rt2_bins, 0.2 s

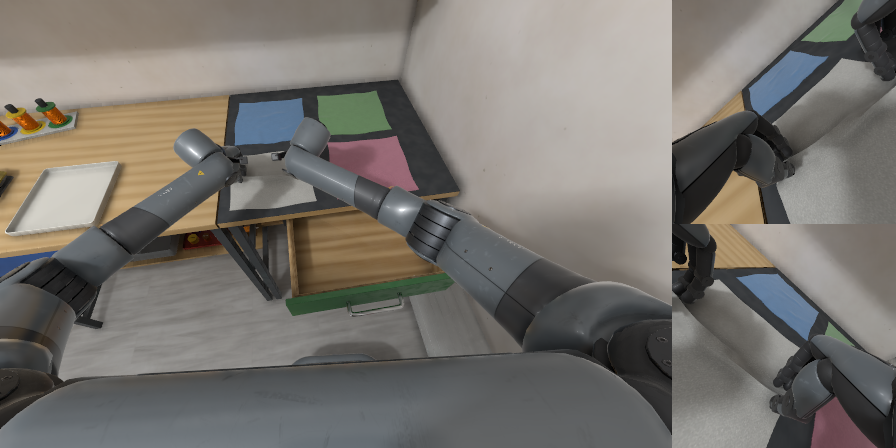R 697 64 817, 0 0 -100, 98 19 0, 13, tips 16 24 123, 24 51 125, 6 55 125, -13 40 67. L 676 262 817, 0 0 -100, -100 -2 0, 7, tips 17 -37 124, 25 -62 124, 6 -59 125, -13 -40 66. Base. Head -3 57. Camera 119 -4 1390, 54 -3 -84, -5 -100 0

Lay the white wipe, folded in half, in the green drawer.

0 128 128 128 128 128 128 238 128 131 128 128 127 128 128 127 128 128 128 128 128 128 128 128 128 128 250 128 126 128 128 127 128 128 128 128 128 128 128 128 128 128 128 128
